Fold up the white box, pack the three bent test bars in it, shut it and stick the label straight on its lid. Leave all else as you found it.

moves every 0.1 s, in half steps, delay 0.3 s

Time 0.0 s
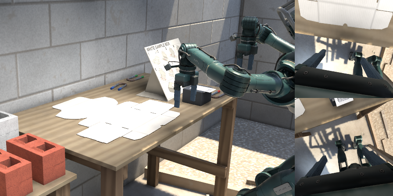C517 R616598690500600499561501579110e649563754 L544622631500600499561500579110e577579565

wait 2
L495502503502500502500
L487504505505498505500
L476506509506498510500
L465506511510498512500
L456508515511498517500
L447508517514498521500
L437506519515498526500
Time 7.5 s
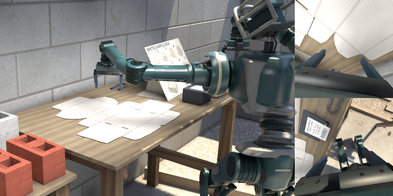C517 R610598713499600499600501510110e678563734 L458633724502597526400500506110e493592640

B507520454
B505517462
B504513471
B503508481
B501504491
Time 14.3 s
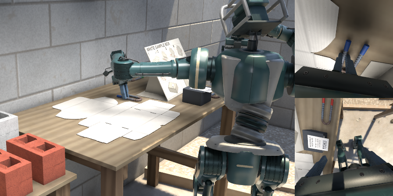C517 R612598720499600499599501485110e684563722 L478651732522597487552500586013e479596665

hold
L500476500
L498454502500496498500
L488454516503484495500
L477470532504472491500
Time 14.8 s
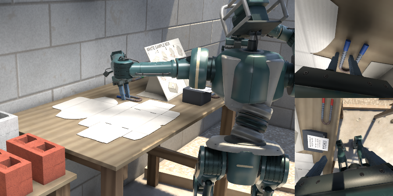C517 R612598720499600499599501485110e684563722 L479651732522597487552500586030e479596665

L469480540507466487500
L470480543509464488500
L476482546509464488500
L481484549509464488500
L487488550509464488500
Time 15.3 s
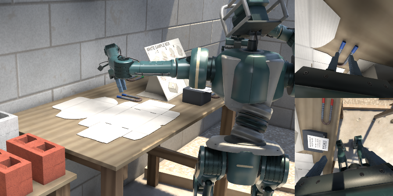C517 R612598720499600499599501485110e684563722 L474641739531595496533493594030e479595669

L493490552509464488500
L500494555507464487500
L504496556507464487500
L509498555509464488500
L509500553509464488500
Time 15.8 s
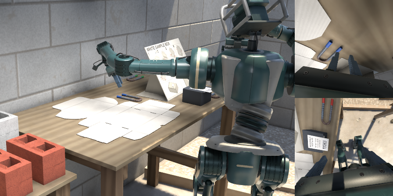C517 R612598720499600500599501485110e684563722 L470638752540591515500484599030e479593675

L511500552509464488500
L511500554509464488500
L511500554509464488500
L511500554509464488500
L511500554509464486500
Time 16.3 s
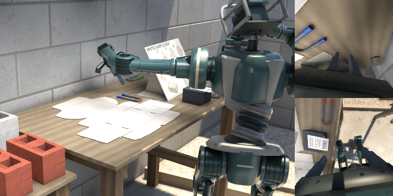C517 R612598720499600499599501485110e684563722 L472638766542584534466479592030e479593678

L511500554509466486500
L511500554507466487500
L511500554507464487500
L511500555509464488500
L509500555509464488500
